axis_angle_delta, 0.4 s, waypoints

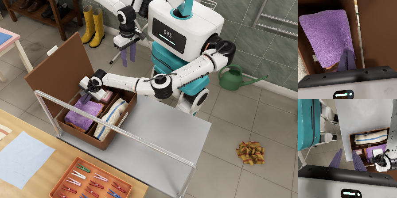R 297 -104 272, 0 0 -100, 100 3 0, 41. L 534 -208 58, 23 -41 -88, 26 -85 46, 5. Base. Camera 829 547 1066, -44 -42 -79, -72 69 4

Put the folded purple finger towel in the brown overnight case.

right position: 0.0 -0.1 0.0; rotation: 0.39 -0.41 0.83 0.2
left position: -0.1 0.3 2.5; rotation: 0.93 0.38 0.00 1.1; gripper: 1.0
base: 0.0 0.0 0.0
